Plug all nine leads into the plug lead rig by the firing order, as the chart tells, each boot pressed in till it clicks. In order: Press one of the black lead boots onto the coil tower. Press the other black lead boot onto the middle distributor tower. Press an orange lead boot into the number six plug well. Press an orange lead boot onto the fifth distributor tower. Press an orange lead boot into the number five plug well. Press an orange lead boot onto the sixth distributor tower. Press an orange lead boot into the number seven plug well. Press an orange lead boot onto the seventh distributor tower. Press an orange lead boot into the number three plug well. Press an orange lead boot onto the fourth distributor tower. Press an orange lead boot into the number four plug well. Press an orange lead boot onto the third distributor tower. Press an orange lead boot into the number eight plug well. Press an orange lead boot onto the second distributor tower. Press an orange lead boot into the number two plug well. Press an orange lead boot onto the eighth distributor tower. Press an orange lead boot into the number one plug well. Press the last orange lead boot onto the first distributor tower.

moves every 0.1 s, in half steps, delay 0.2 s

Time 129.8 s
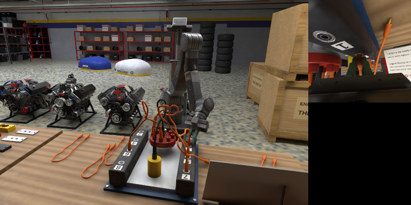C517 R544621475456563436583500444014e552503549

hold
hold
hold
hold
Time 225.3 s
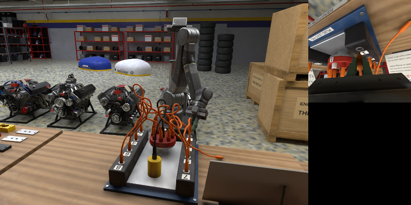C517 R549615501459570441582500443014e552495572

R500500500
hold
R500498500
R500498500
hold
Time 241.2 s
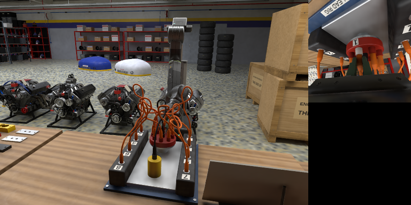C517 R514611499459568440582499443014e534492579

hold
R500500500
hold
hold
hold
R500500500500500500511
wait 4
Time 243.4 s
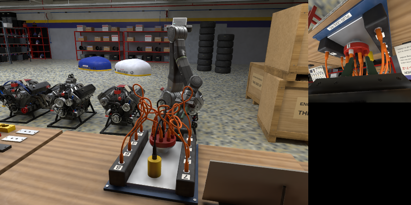C517 R540601509455571446576499435035e540491592

R624502479505520497500
R624502479505522497504
R620502480503522497500
R614502479502518498500
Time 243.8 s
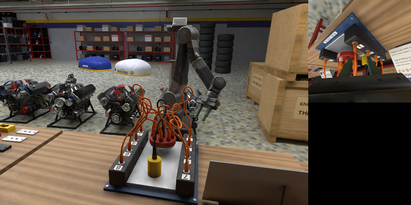C517 R568602504448573456565500424043e557494579

R593502484502514498500
R565500490502512498500
R536498494
R512500497502502498500
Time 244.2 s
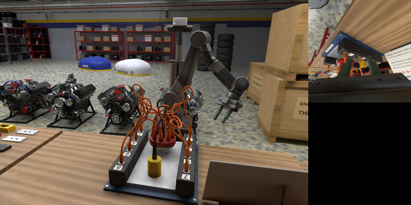C517 R589602501444574463555500417043e572500572

R500500500
hold
hold
hold
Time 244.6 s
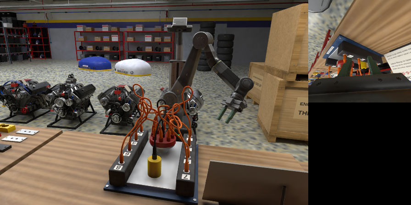C517 R591602501444575464555501416043e573500572

hold
R496498501
hold
hold
R498500500
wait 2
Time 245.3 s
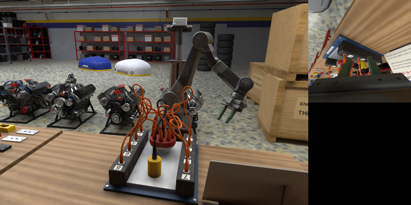C517 R590602501444575464555501416043e573500572

hold
hold
hold
hold
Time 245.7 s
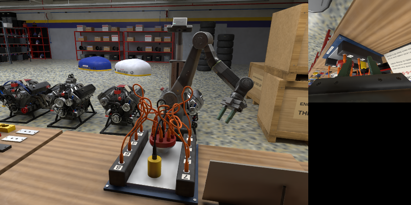C517 R590602501444575464555501416043e573500572

hold
hold
hold
hold
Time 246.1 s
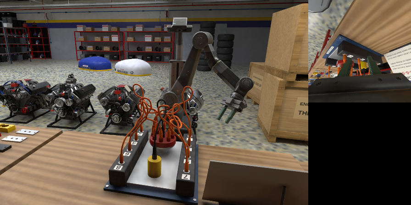C517 R590602501444575464555501416043e573500572

done
